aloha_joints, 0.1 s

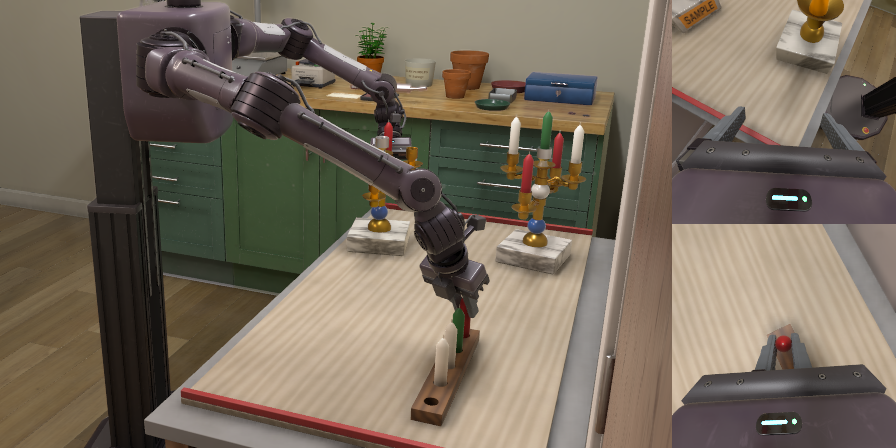R joints 85 43 -123 50 -31 36 -117, 658 -358 91, 30 40 -87, 80 -59 0, 20. L joints 80 65 -110 66 -49 50 -163, 503 380 108, 10 -68 -73, -99 -14 -1, 110. Torso joints 757. Base. Camera 536 -1679 729, -8 94 -34, 100 9 1
[1.398, 1.142, -1.922, 1.154, -0.855, 0.869, -2.838, 1.00, 1.491, 0.756, -2.138, 0.873, -0.541, 0.632, -2.043, 0.18, 0.757, 0.000, 0.000, 0.000]

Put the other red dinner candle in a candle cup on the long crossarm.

[1.398, 1.142, -1.922, 1.154, -0.855, 0.869, -2.838, 1.00, 1.497, 0.758, -2.140, 0.877, -0.545, 0.631, -2.044, 0.11, 0.757, 0.000, 0.000, 0.000]
